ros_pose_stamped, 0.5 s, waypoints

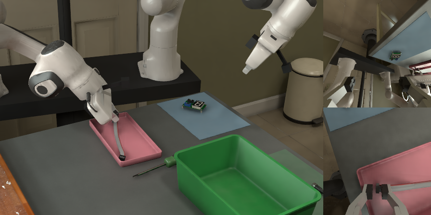R 593 13 33, 14 60 -79, 97 -23 0, 15. L 596 460 151, -34 -36 -87, 72 -69 0, 80. Camera 1922 -332 799, -83 31 -47, 33 94 3
right_pose: {position: {x: 0.5926, y: 0.0131, z: 0.0332}, orientation: {x: -0.743, y: -0.585, z: -0.255, w: 0.201}}
right_gripper: {position: 0.0154}
left_pose: {position: {x: 0.5961, y: 0.4603, z: 0.1511}, orientation: {x: 0.889, y: 0.379, z: -0.237, w: 0.103}}
left_gripper: {position: 0.0800}

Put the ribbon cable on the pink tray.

right_pose: {position: {x: 0.5876, y: 0.0050, z: 0.0618}, orientation: {x: -0.743, y: -0.586, z: -0.255, w: 0.201}}
right_gripper: {position: 0.0144}
left_pose: {position: {x: 0.5959, y: 0.4601, z: 0.1512}, orientation: {x: 0.888, y: 0.379, z: -0.237, w: 0.103}}
